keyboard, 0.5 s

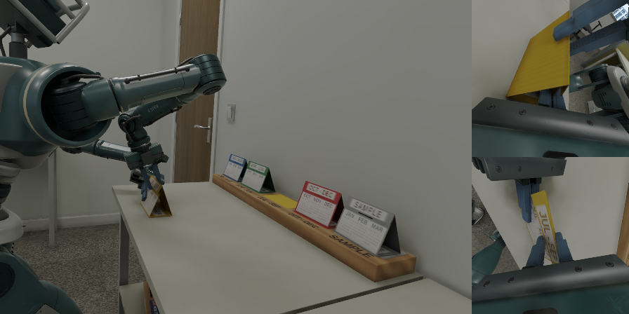R -242 252 998, 32 93 17, 84 -36 42, 22. L -276 310 1032, 19 49 -85, -82 -40 -41, 1. Base. Camera 340, 1 15 99, 100 -7 0

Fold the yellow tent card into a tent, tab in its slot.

R> a1 f3 x2 L> a2 r1 i1 l3 x1
